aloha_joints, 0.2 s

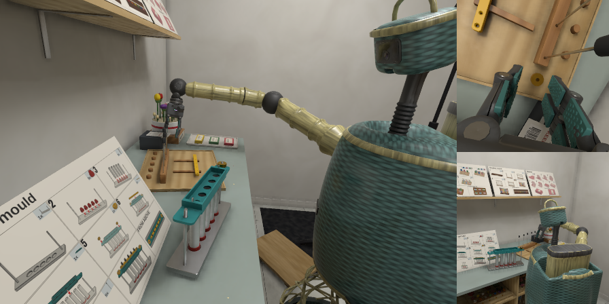R joints 108 41 77 70 118 86 -97, 908 -284 112, 0 29 -96, 83 53 16, 42. Torso joints 406. Base. Camera 282 745 474, 28 -89 -35, -94 -33 8
[1.880, 0.721, 1.351, 1.213, 2.055, 1.507, -1.687, 0.37, 0.406, 0.000, 0.000, 0.000]

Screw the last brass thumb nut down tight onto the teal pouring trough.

[1.858, 0.706, 1.353, 1.201, 2.045, 1.484, -1.737, 0.37, 0.406, 0.000, 0.000, 0.000]
